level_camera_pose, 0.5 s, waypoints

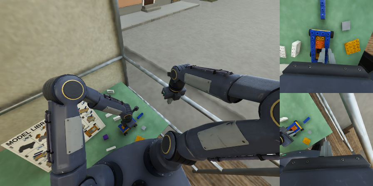R 177 500 328, 0 100 0, 97 0 24, 0. L -82 730 268, 0 100 0, 66 0 -75, 9. Base. Camera 804, 0 79 62, 100 0 0
R544625332500600500597500524000 L479682317500600500566500425009 B500500500

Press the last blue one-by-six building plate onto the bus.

L479685317500600499566499425000
